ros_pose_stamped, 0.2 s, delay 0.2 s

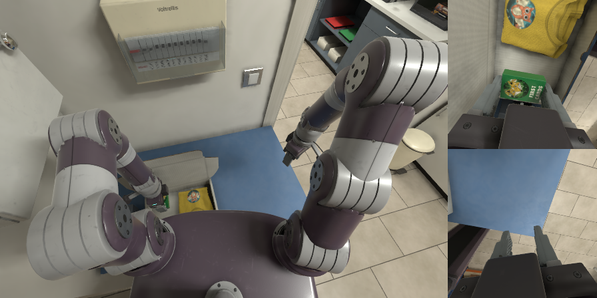R 359 -253 288, 0 0 -100, 60 -80 0, 40. L 245 251 145, 0 0 -100, -97 -26 0, 67. Base. Head 0 58. Camera 10 0 916, 53 0 -85, 0 -100 0
right_pose: {position: {x: 0.3594, y: -0.2527, z: 0.2881}, orientation: {x: 0.948, y: 0.318, z: 0.000, w: 0.000}}
right_gripper: {position: 0.0405}
left_pose: {position: {x: 0.2446, y: 0.2509, z: 0.1447}, orientation: {x: 0.793, y: -0.610, z: 0.000, w: 0.003}}
left_gripper: {position: 0.0674}
base: {forward: 0.0000, left: 0.0000, turn_left: 0.000}
head: {pan: 0.000, tilt: 1.012}

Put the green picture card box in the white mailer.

right_pose: {position: {x: 0.3599, y: -0.2525, z: 0.2878}, orientation: {x: 0.948, y: 0.318, z: 0.000, w: 0.000}}
left_pose: {position: {x: 0.2467, y: 0.2510, z: 0.1020}, orientation: {x: 0.793, y: -0.609, z: 0.003, w: 0.000}}
left_gripper: {position: 0.0628}
base: {forward: 0.0001, left: 0.0000, turn_left: 0.000}
